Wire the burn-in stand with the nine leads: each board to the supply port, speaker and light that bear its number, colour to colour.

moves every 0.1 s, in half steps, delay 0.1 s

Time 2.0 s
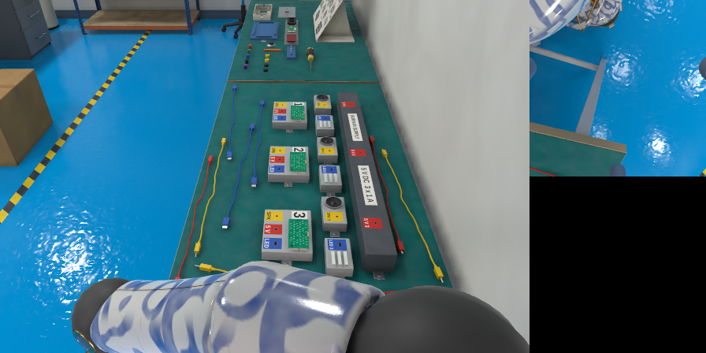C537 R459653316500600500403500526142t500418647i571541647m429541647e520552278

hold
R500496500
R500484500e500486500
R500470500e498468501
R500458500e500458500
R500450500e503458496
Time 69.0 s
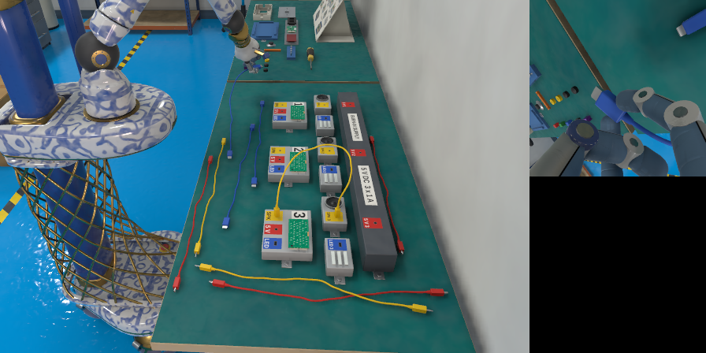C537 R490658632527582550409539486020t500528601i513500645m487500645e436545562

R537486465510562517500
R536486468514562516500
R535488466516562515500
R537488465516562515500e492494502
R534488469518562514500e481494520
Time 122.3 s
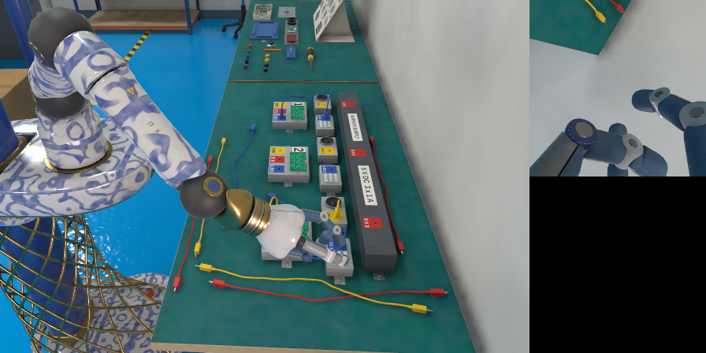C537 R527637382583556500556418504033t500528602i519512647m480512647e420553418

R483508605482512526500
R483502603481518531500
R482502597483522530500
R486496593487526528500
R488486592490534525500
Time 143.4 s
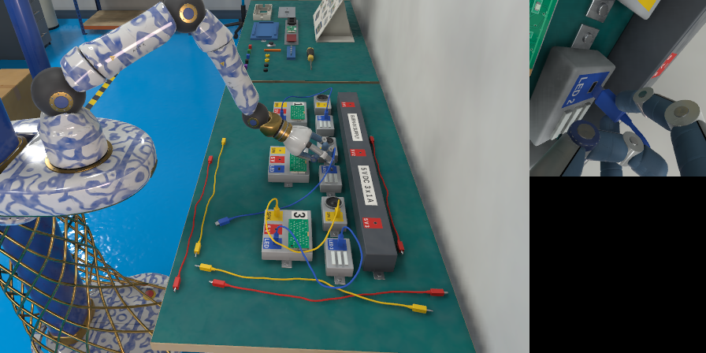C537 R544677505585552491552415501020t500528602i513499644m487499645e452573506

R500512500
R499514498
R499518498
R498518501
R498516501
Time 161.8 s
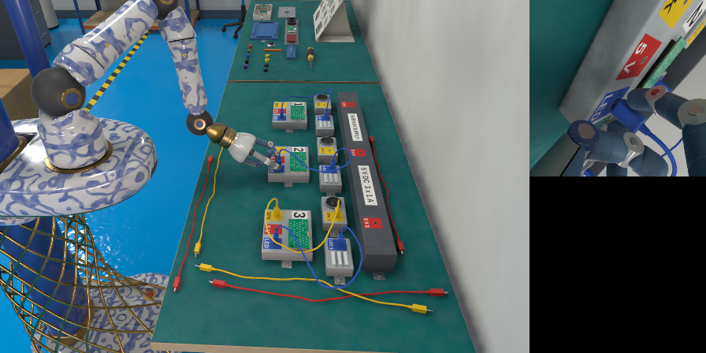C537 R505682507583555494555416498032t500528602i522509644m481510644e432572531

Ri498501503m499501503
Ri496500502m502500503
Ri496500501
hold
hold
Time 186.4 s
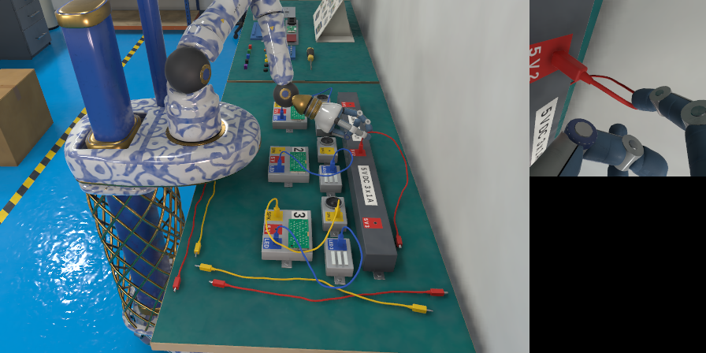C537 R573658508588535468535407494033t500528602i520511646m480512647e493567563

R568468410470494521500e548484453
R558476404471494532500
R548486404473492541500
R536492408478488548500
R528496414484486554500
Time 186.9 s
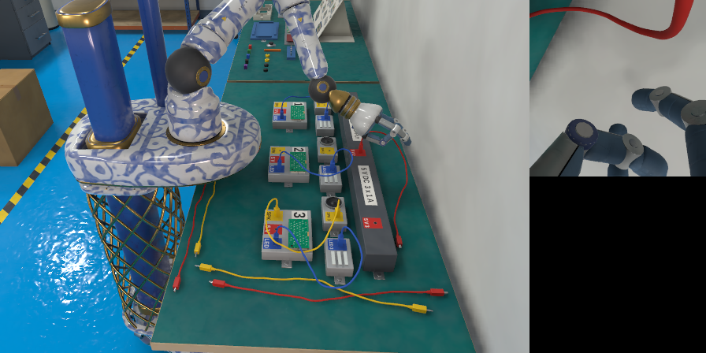C537 R588652485580546462555419519033t500528602i520511646m480512647e503562550

R522500416486486560500
R517504423490484562500
R510506427494484562500
R502508428496484562500
R492514431498484561500
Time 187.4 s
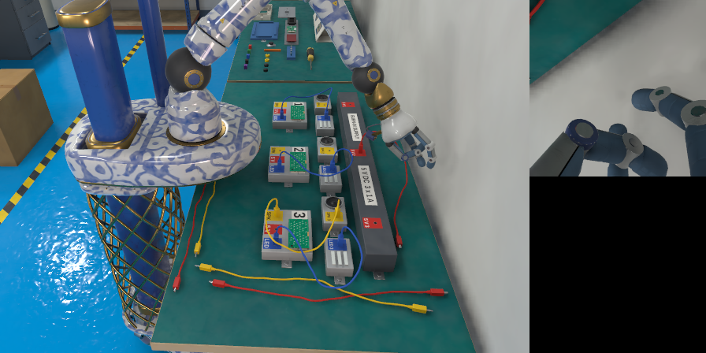C537 R593654461547580464586467539033t500528602i520511646m480512647e511547505

R479526441500484562500
R466538452505484562500
R455550461507484561500
R454558469508484558500
R463564478507486552500
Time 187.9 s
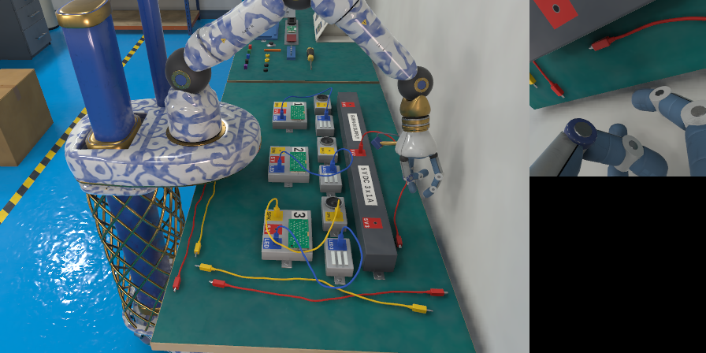C537 R584664447501595469583516553033t500528602i520511646m480512647e520560482

R475566485506490541500
R488554493505494524500
R495536498
R497518499
hold
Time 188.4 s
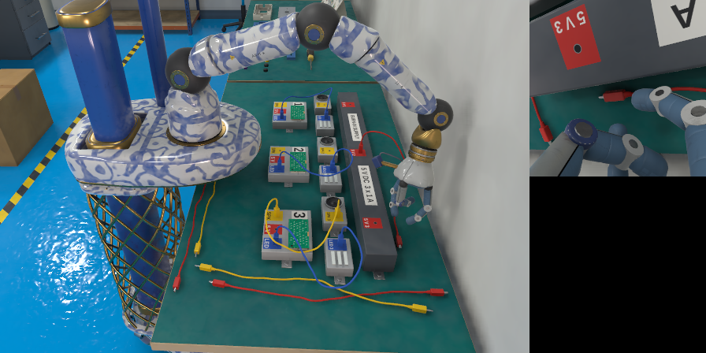C537 R579677444479594472573534559033t500528602i520511646m480512647e526574479

hold
hold
R500506491
R500514480
R498520477
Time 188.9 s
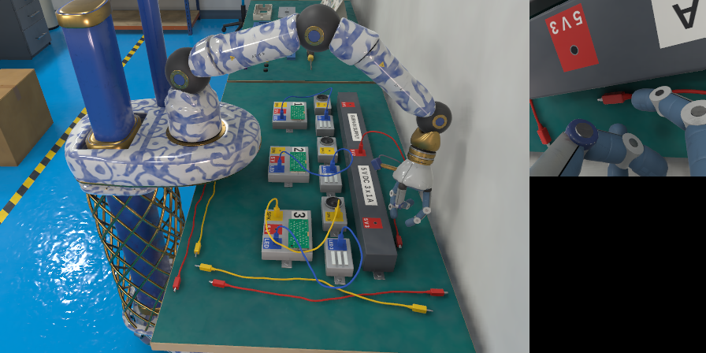C537 R579679443479594472573534559033t500528602i520511646m480512647e527576478

R497520479497500499500
R499522483
R498526487500500500500
R498524492
R501520497500498500500
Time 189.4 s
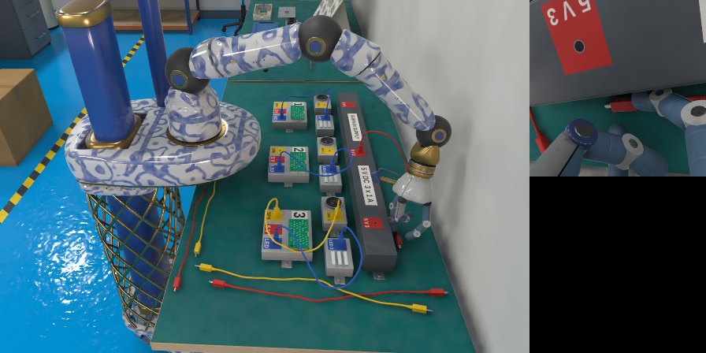C537 R579684438479593471573534559033t500528602i520511646m480512647e528580476

R511512499499486503500
R520504500498470505500
R525500497498460505500
R525500497496456506500
R523500498496458506500
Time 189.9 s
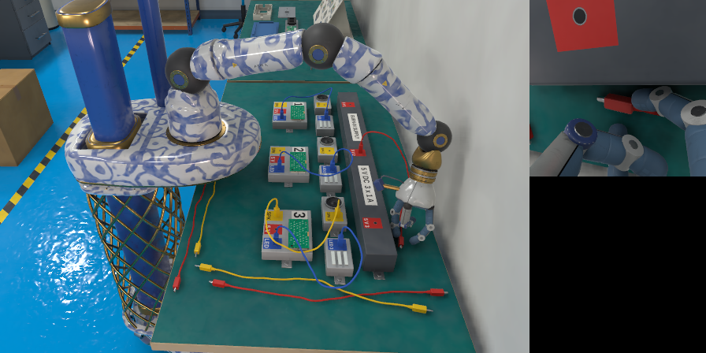C537 R583687437483592466556538574033t500528602i520511646m480512647e529583477

R520498500495464504500
R511488499496480502500
R501476502i499501501
R497470512500496504500
R497470526499496507500
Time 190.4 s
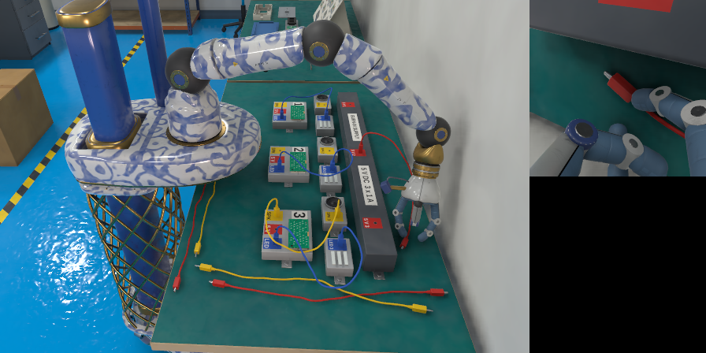C537 R587685437489591460538541583033t500528602i520511646m480512647e529581478

R496478533499496507500
R497484530499496507500
R498490519
hold
R500500500501500502500
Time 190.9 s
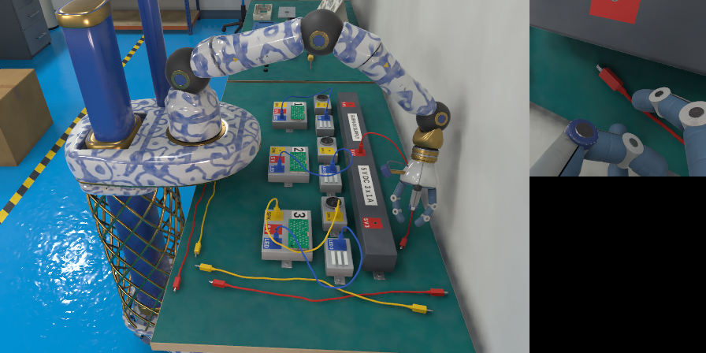C537 R586679444485590459533544584033t500528602i520512647m480512647e529577482

hold
hold
R493508486503514492500
R485516474507528486500
R484520470509534482500
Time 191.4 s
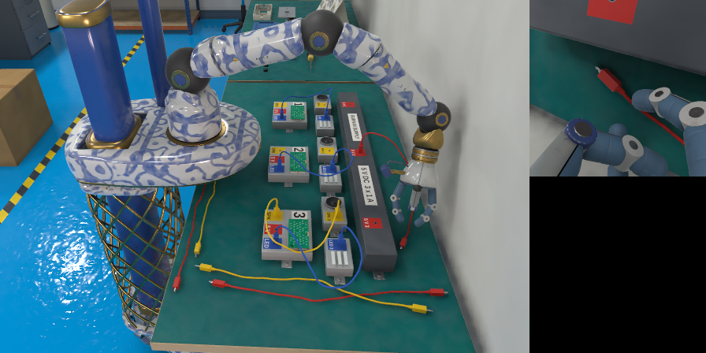C537 R585680443485590460537543583033t500528602i520512647m480512647e529578481

R485522474508532483500
R487524477504520489500
R491526482
R495526489
R498522496500500500500
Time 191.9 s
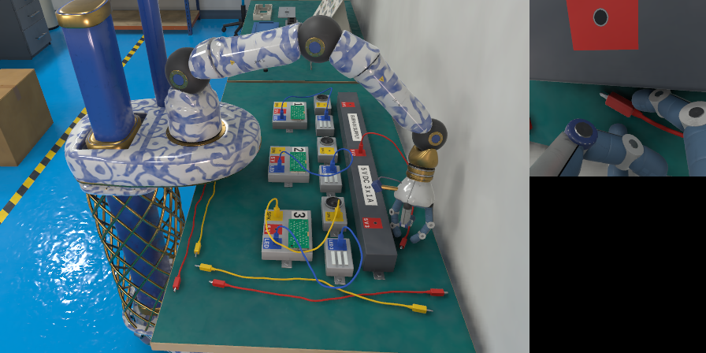C537 R582687436487594468558533574033t500528602i520512647m480512647e527580475

R499514498i501501500
Ri505504502
Ri507508504
Ri509511505m500501501
Ri492500502m509495501
Ri488497500m514492497
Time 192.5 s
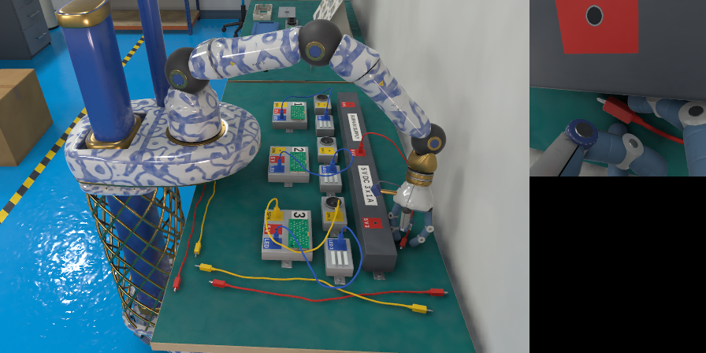C537 R582688436487594469558533574031t500528602i518509645m481511646e528581474

Rm512494496
Ri496500501m503500499
Ri501504503m503503500
Ri502504503
Ri504504503m503503500
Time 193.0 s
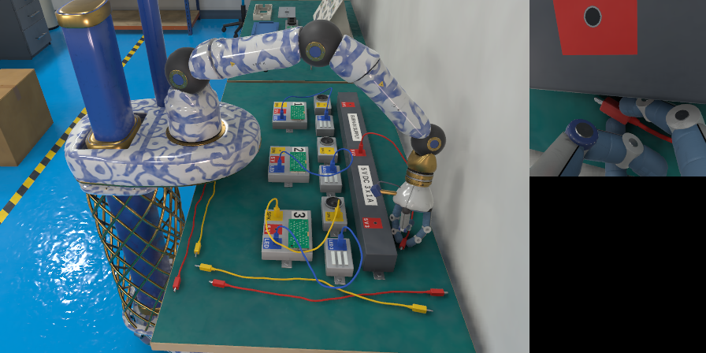C537 R582689436487594469558533574020t500528602i511505646m486506646e528581474

Ri505504504m502502500
Rt500500499m501502500
Ri506504504
Ri508504504m500502501
Ri509503504m499502501
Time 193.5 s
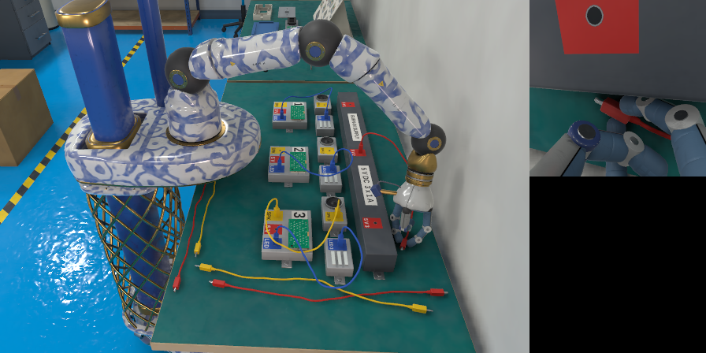C537 R582688436487594469558533574021t500528602i511505646m486507647e528581474

Ri510503504m498502501
Rt500500501i488497496m510496498
Ri482492488m520491488
hold
Ri484496489m518495489
Ri484500492m517499492
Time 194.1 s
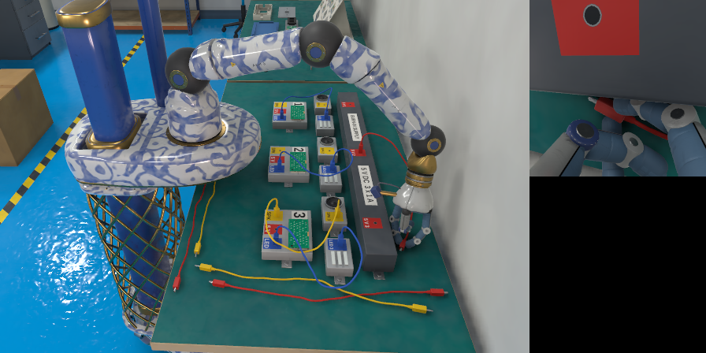C537 R582690436487594468558533574017t500528603i510499644m488500645e528581474

Rt500500499m517500492
hold
hold
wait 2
R500488500
R501470502
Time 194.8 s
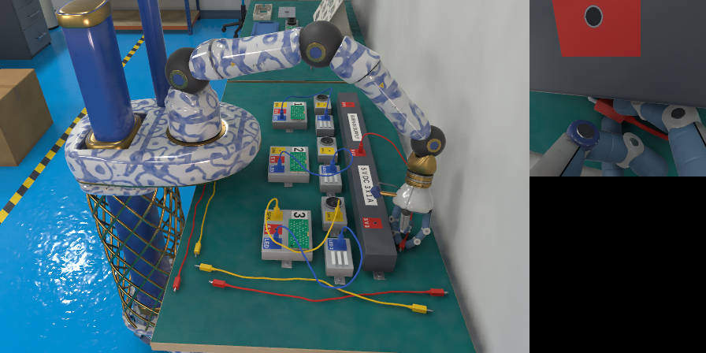C537 R582689436487594468558533574017t500528601i510499644m488501645e528581474

R507446510501502493500
R513426523499504485500
R525416539500508471500
R534416553500512458500
R537424560501514451500
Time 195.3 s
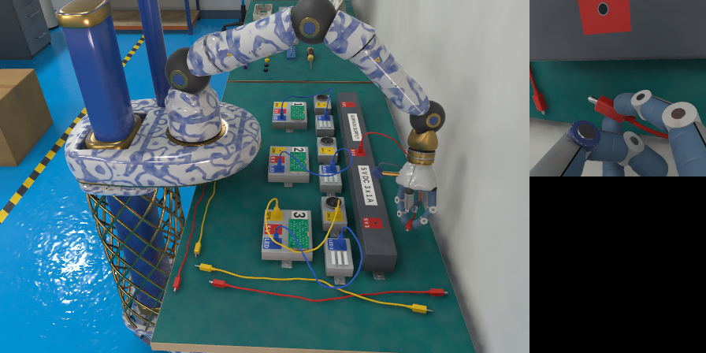C537 R585674441498595468564525572017t500528602i510499644m488501645e523567478

R533430566502516448500
R525438572504516447500
R517446578506516446500
R506454583509516445500
R499462587512514446500
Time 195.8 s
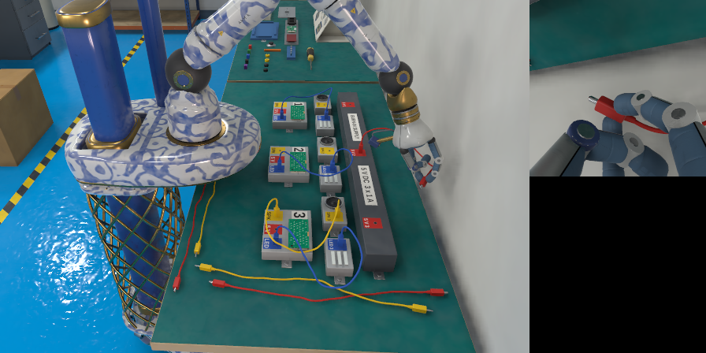C537 R594656460539587468578488562017t500528601i510499644m488501645e511547496

R494464589515512447500
R492464590515512447500e465516650
R488464592517512448500e460522630
R484468596520512449500e456526614
R481474600524510453500e453524593
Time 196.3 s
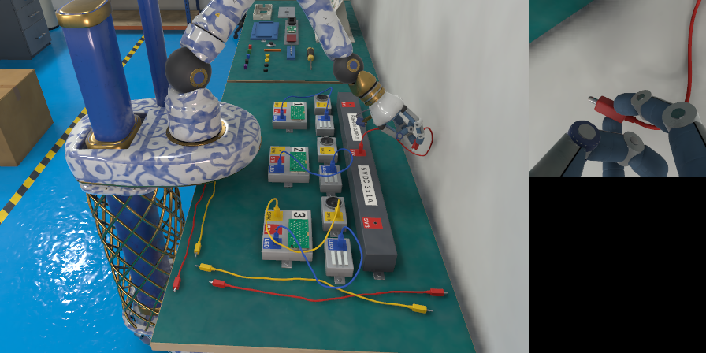C537 R592644487576560474565438545017t500528602i510499644m488501645e498547539

R478476603526506457500e450520577
R473476606527504463500e445512561
R469476608529504468500
R465478609530502475500
R459480610531500481500
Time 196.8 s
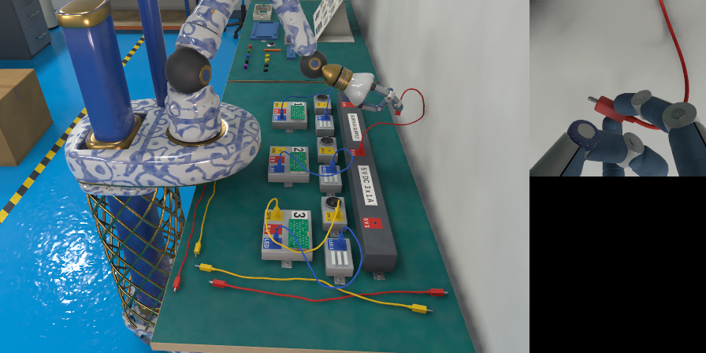C537 R584636516591537482540411520017t500528601i510499644m488501645e483549554

R451480607533500485500
R442482603532500489500
R433486596530500493500
R422490588526500494500
R423492576521498497500e430488502
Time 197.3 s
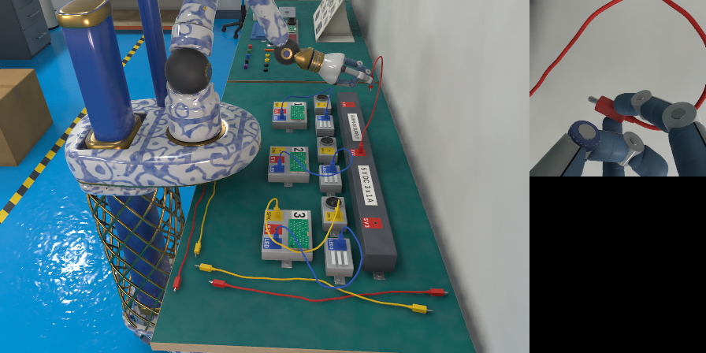C537 R568631544595531491530405493017t500528602i510499644m488501645e463543555

R432494563514498498500e438492500
R454496544508500498500
R473498526
R488500512
R497500504
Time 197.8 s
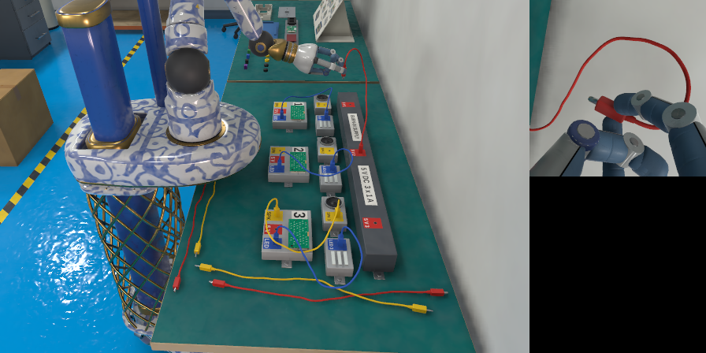C537 R554630557595530495529406484017t500528601i510499644m488501645e453542555

hold
hold
hold
B496497500
B490491500
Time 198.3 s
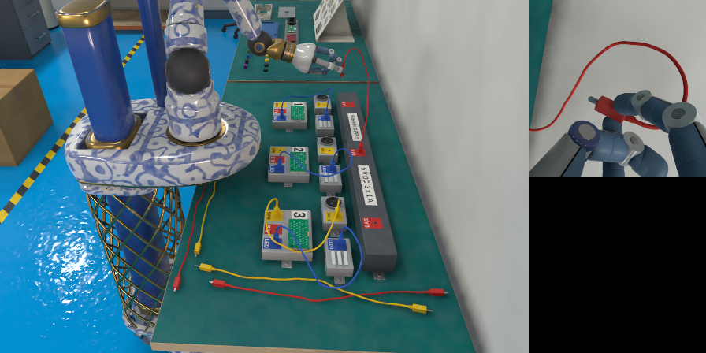C537 R554630557595530495529406484017t500528602i510499644m488501645e452542555

B483484500
B476478500
B470473500
B466469500
B464466501
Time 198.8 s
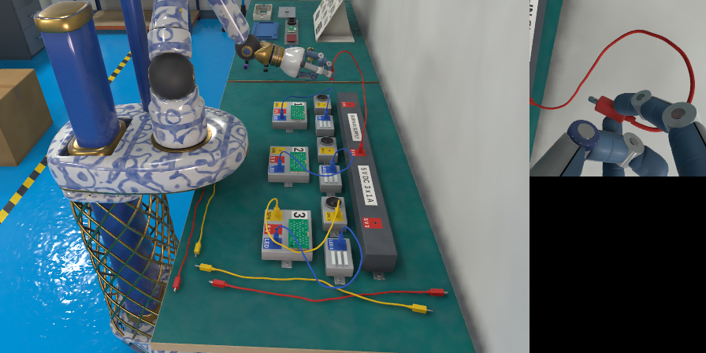C537 R541630546595530495529406484017t500528601i510499644m488501645e437542543

B462465501
B462465500
B462466500
B465468500
B469472500
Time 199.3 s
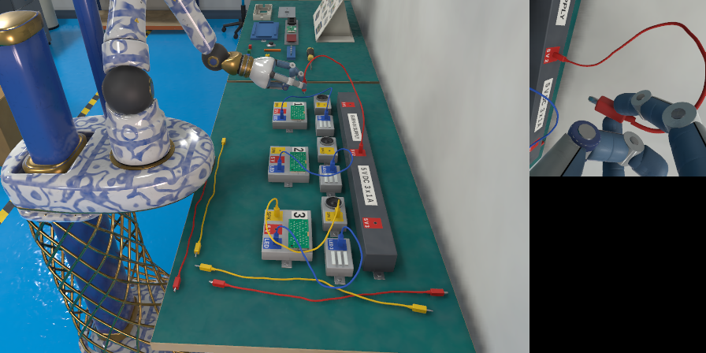C537 R519630529595530495529406484017t500528602i510499644m488501645e416542525

B475477500
B480482500
B486488500
B494494500
hold
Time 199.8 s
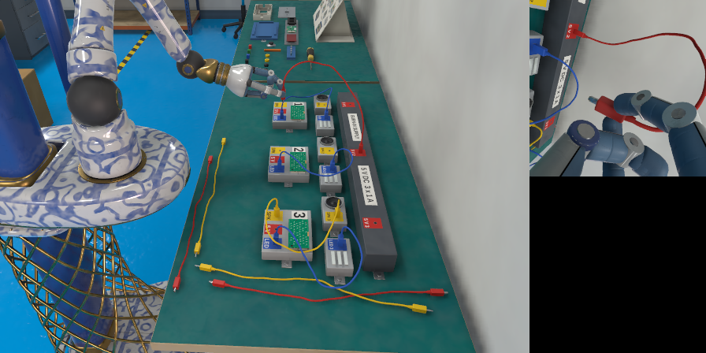C537 R508630519595530495529406484017t500528601i510499644m488501645e406542517

hold
hold
hold
hold
R500514500
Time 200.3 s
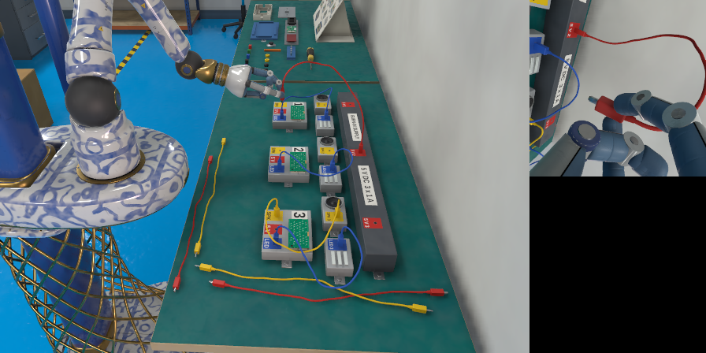C537 R508630519595530495529406484017t500528602i510499644m488501645e406542517

R500532500
R502562499
R502588499
R502612499
R501624497e531620574
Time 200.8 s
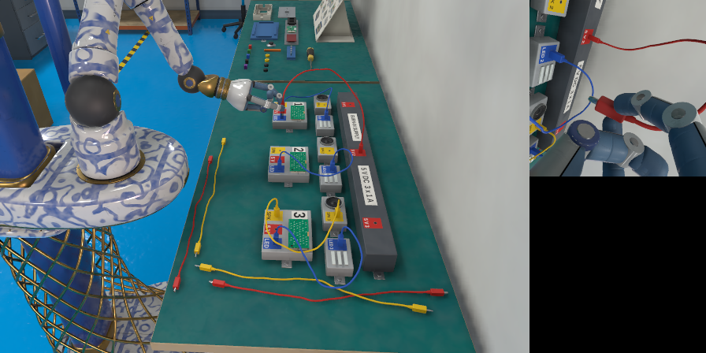C537 R508646519595530495529406484017t500528601i510499644m488501645e412559532

R501618497
R499600498
R499570498
R499542498
R500518500
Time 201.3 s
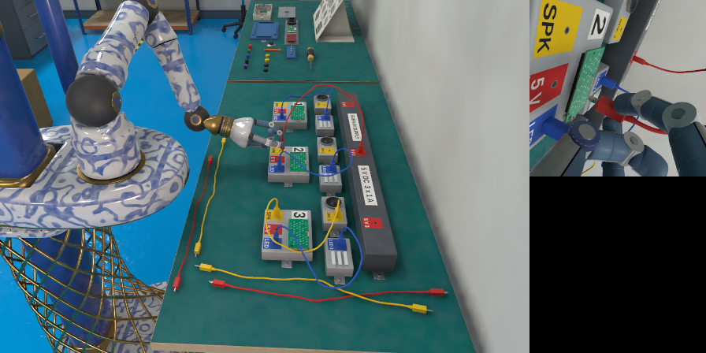C537 R508672519595530495529406484017t500528602i510499644m488501645e417582542

R500504500
hold
hold
hold
R500500500
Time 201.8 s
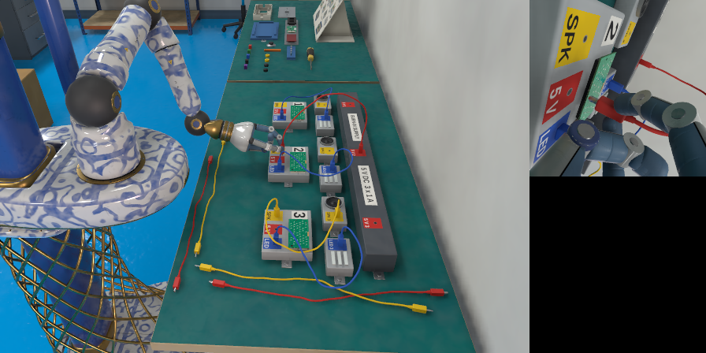C537 R508674519595530495529406484017t500528601i510499644m488501645e417583542

hold
hold
hold
hold
hold
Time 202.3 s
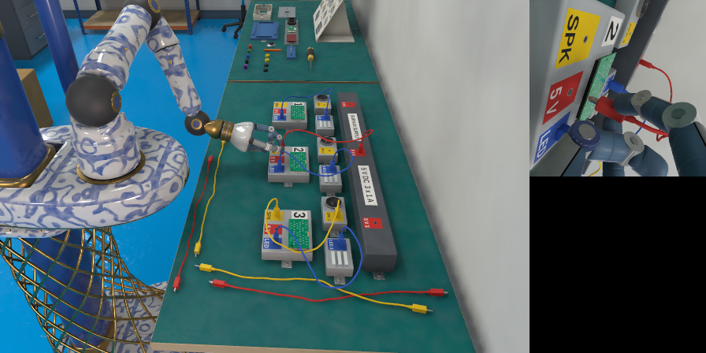C537 R508674519595530495529406484017t500528602i510499644m488501645e417583542

R496506502500500509500
R490514502501500517500
R492516502
R498512501500500504500
R501510502
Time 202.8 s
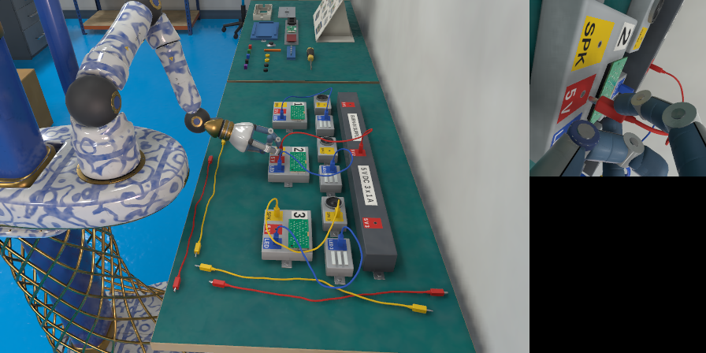C537 R507677519593537495536408484017t500528601i510499644m488501645e419581541

R500510500
R499512498
R500516500
R500518500
R500516500
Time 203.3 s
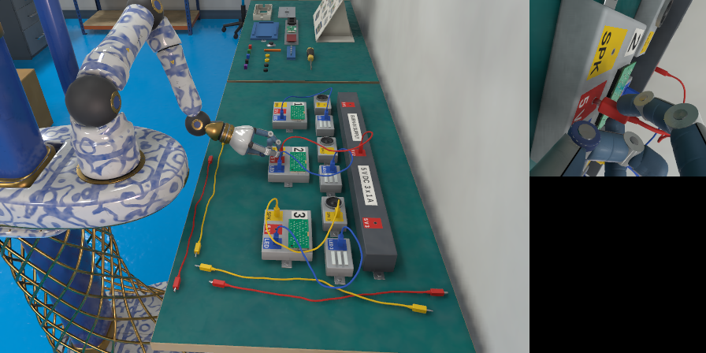C537 R507679519593537495536408484018t500528602i510503645m488505645e420583542

R500514500
hold
hold
hold
hold
R497508499
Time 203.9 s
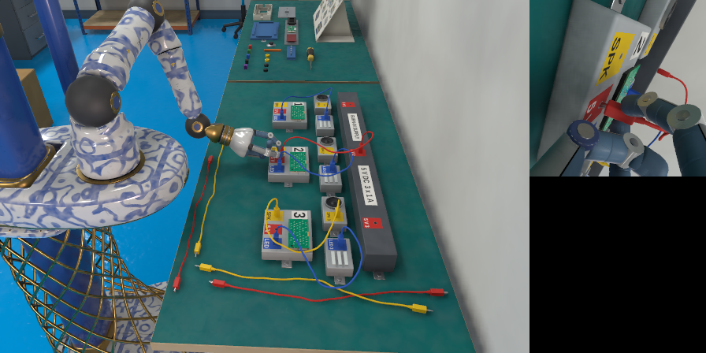C537 R507681519593537495536408484020t500528601i511506645m489509646e420584542

R495508498
R495508498
R495508498
R496510500
R498512501
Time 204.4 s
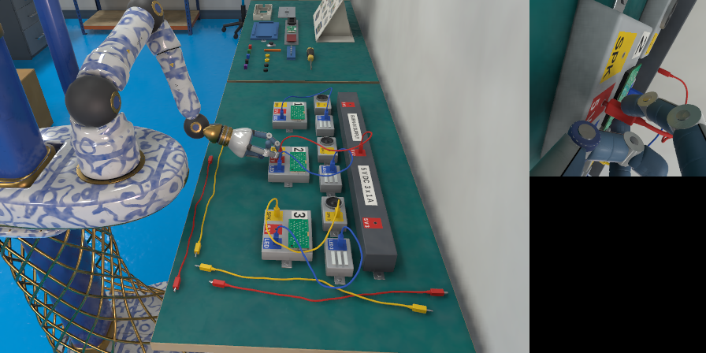C537 R505681519593537495536408484020t500528602i511506646m489509646e419585543

R500516500
R500516500
R500514500
hold
hold
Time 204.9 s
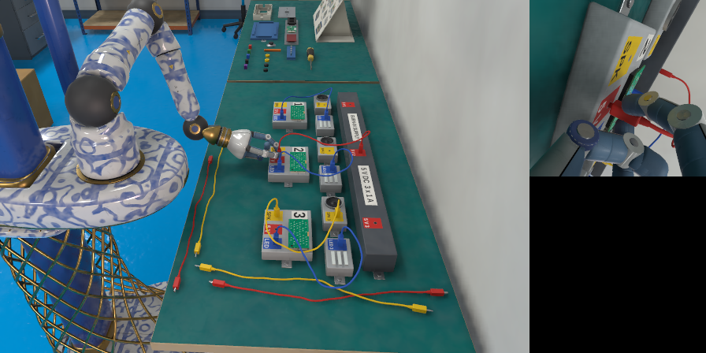C537 R505682519593537495536408484022t500528601i512506646m491513645e419586543

hold
hold
hold
Ri493498496m504495497
Ri510506499m489506500
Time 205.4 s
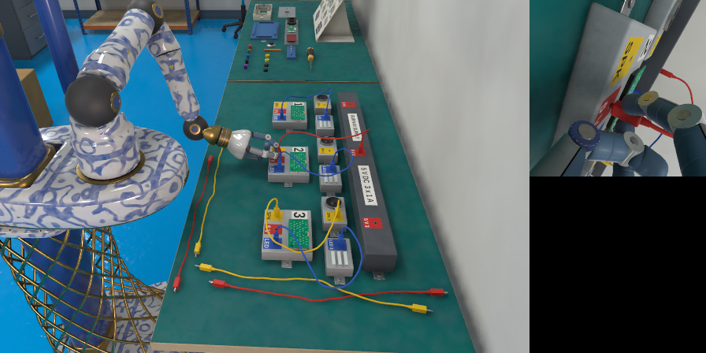C537 R505683519593537495536408484022t500528602i512506646m491513645e419586543

Rm491505498
Rt500500501i510505498m491506498
Ri506504501m495500501
Ri501501502m498496502
Ri498500502m500494502
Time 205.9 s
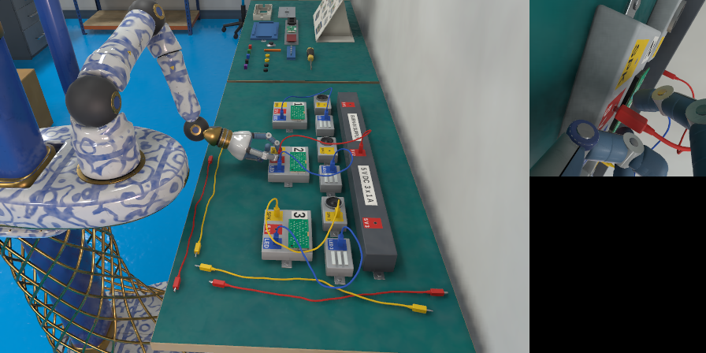C537 R505684519592538495537408484037t500528602i523512645m480518645e419587543

Ri497499501m501495501
hold
hold
hold
hold
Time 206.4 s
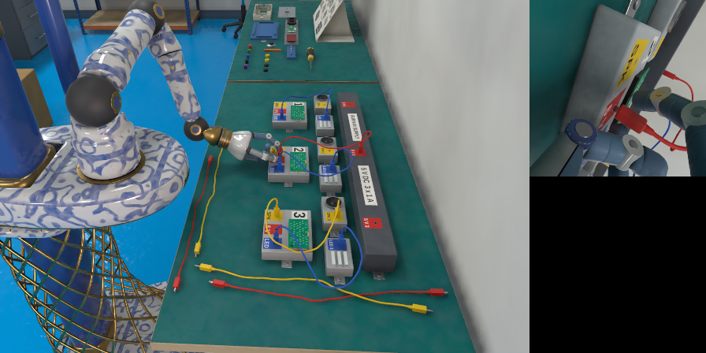C537 R505684519592538495537408484033t500528602i520511646m481512646e419587543

hold
R503484496502500513500
R506468493501500526500
R506462490502502532500
R506464493503502530500e522408452
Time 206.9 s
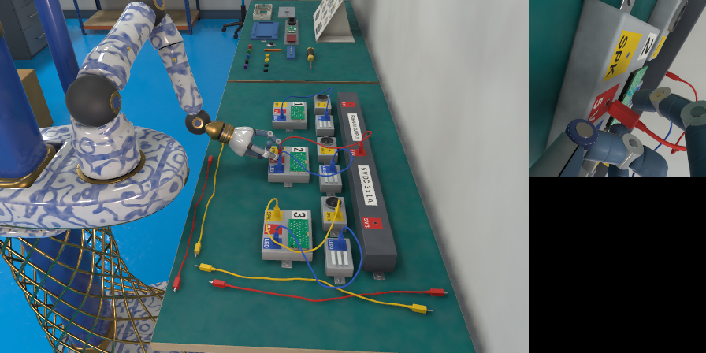C537 R505681518589546495545412483033t500528602i520511646m481512646e422577540

R505478496502500519500e512444470
R501492497
hold
hold
Ri491495500m509494500
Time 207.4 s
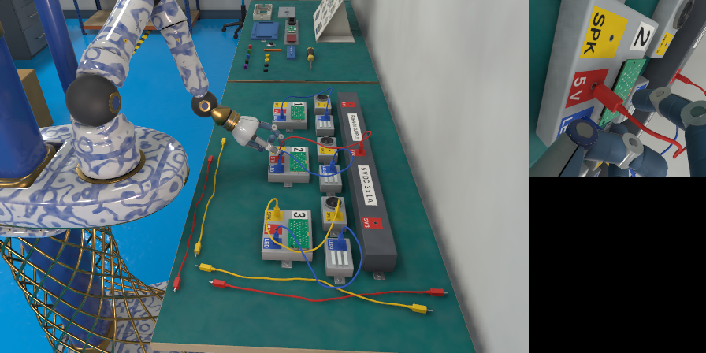C537 R506676517581559495557420482033t500528602i520511646m481512646e425565533

Ri486492496m514491496
Ri485491495m515491495
Ri486492494m514492494
Ri485492493m515492493
Ri484493492m516492491
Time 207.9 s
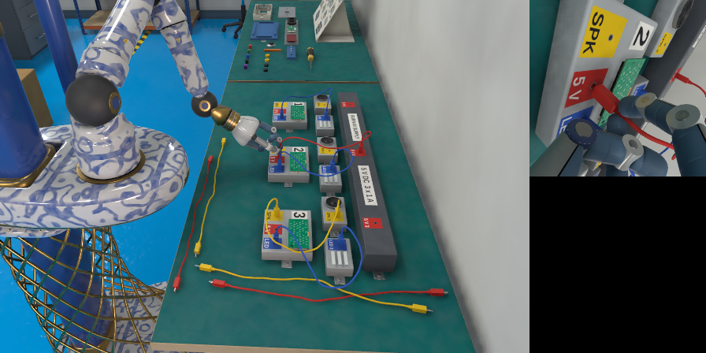C537 R506676517581558495557420482015t500528603i509504645m492504644e425565533

hold
Rm515495491
hold
hold
hold
hold
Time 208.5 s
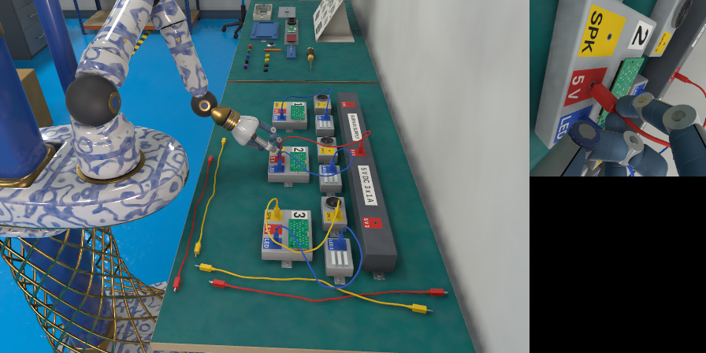C537 R506675517581558495557420482014t500528603i509502645m492502645e425565533

R501508502
R501512502
R500514504
R503514505
R503514505
R503514505
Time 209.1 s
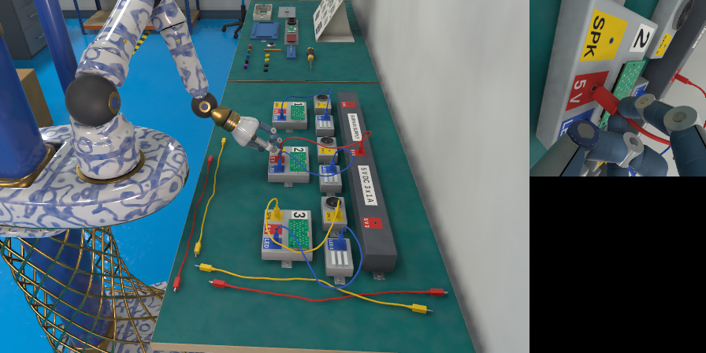C537 R506677518581558495556419482016t500528602i508505645m492505645e425566534

R500518504
R497522504
R496522502t500500499
hold
hold
